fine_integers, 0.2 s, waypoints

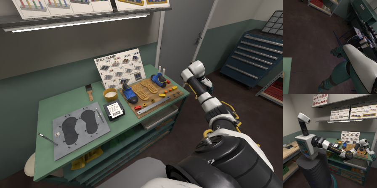R 330 -697 144, 0 0 -100, -51 -86 0, 96, tips 15 -12 123, 21 106 124, 4 106 125, -13 107 122, -28 104 102. Base. Head -30 45. Camera 64 -45 670, 61 -35 -71, -50 -87 0
32979,-69671,14383,30307,-8252,51,9600,1495,-1198,12308,2110,10567,12423,397,10626,12531,-1253,10670,12162,-2814,10437,10222,0,0,0,-5242,7845

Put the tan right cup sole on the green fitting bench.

32879,-69844,14383,30328,-8229,64,9600,1493,-1193,12310,2113,10562,12425,393,10622,12532,-1256,10666,12164,-2816,10434,10224,-9,-2950,1949,-5223,7844
